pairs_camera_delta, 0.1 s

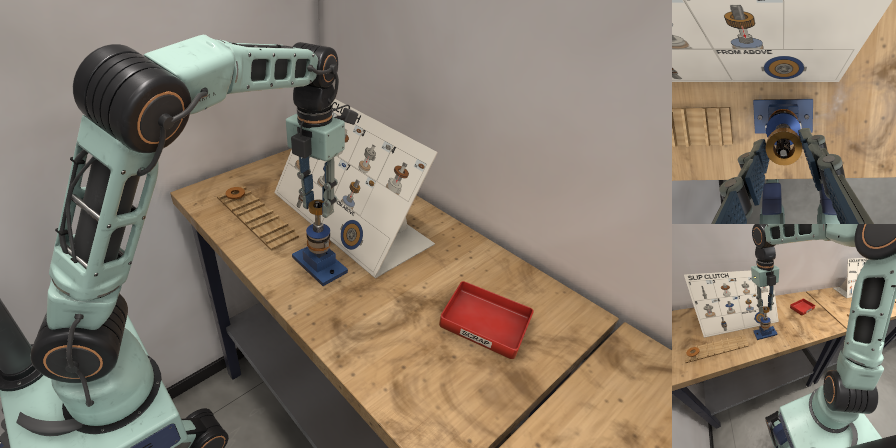R -37 -45 950, 1 79 61, 79 37 -48, 39. Base. Camera 722, 0 -79 -61

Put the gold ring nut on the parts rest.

position x=-1 y=-25 z=-20 rotation rx=-0.1 ry=-0.1 rz=+0.2 grip=-17 | base forward=+0 left=+0 turn_left=+0.0
